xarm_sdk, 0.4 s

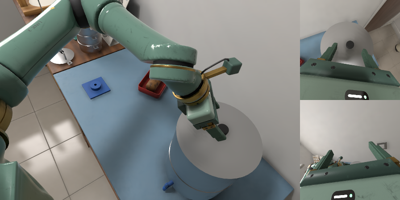R 464 -93 675, 73 68 -7, 66 -73 -20, 110. L 527 160 334, 58 -23 -78, -35 -93 1, 76. Base. Camera 269 -25 737, 24 56 -79, 95 -32 6
right.set_servo_cartesian([464.3, -92.8, 675.2, -110.1, -78.0, -27.2])
right.set_gripper_position(850)
left.set_servo_cartesian([526.9, 160.0, 334.3, 179.5, -38.6, -20.4])
left.set_gripper_position(587)
base.move(0.0, 0.0, 0.0)

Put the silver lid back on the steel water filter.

right.set_servo_cartesian([464.2, -92.9, 675.3, -110.2, -78.0, -27.2])
left.set_servo_cartesian([489.7, 174.8, 389.1, 179.4, -38.7, -20.5])
left.set_gripper_position(850)
base.move(0.0, 0.1, 0.0)
